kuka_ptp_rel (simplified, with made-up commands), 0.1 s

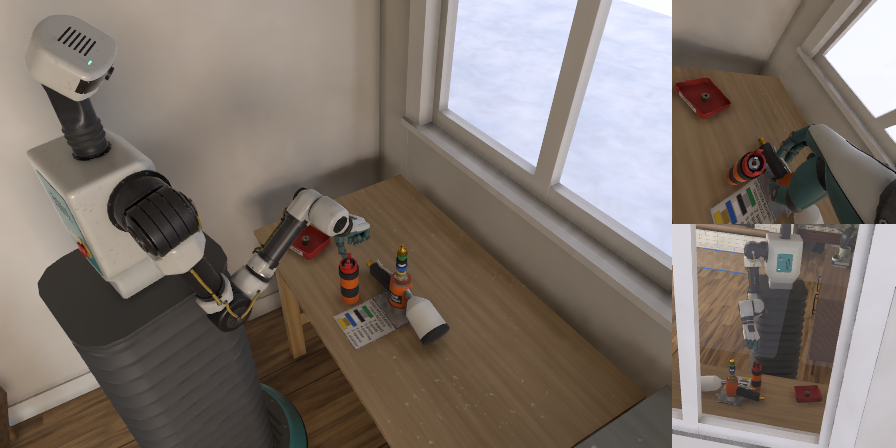R joints 9 -5 115 5 -88 -18, 456 -179 243, 1 -1 -100, 95 31 0, 36, tips 14 21 124, 24 72 125, 6 72 125, -10 40 66, -21 39 60. Torso joints 454. Base. Camera -222 -911 1213, 49 56 -66, 72 -69 -5

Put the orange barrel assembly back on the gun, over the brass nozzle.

PTP_REL {A1 1.08, A2 1.09, A3 -3.20, A4 4.17, A5 -0.08, A6 -5.58}
